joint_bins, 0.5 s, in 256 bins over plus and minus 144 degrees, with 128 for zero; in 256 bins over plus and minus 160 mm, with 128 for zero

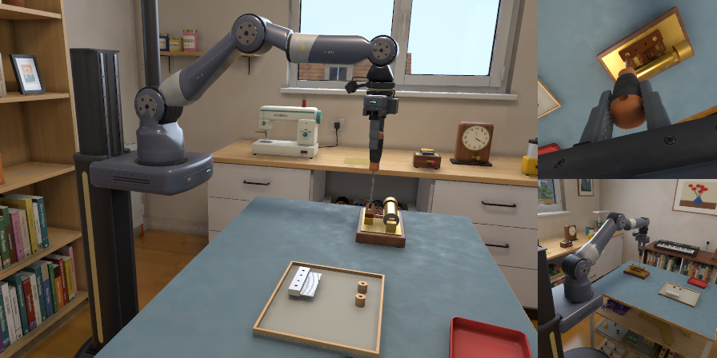R joints 2 62 30 0 88 8, 705 -21 248, 1 0 -100, 17 99 0, 31. Torso joints 580. Base. Camera 779 -1085 422, -31 92 -26, 95 32 2

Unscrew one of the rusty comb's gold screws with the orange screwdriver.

128 128 128 128 128 143 50 128 128 128 128
